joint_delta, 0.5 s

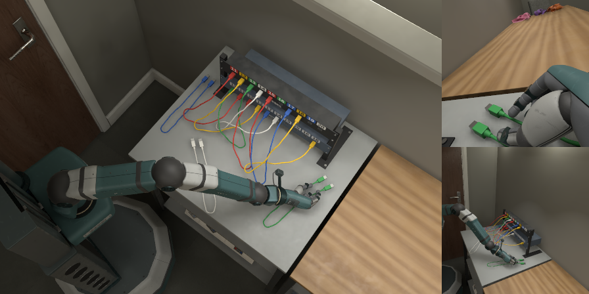R joints 39 67 69 -22 69, 710 -487 822, 85 3 -53, 4 -100 1, 10, tips 14 29 125, 15 63 125, 6 44 74. Torso joints 573. Base. Camera 129 -672 2480, 25 30 -92, 75 -66 -1

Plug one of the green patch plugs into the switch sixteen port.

R478462546493500501t501500499i500501501m500500500 B500500500
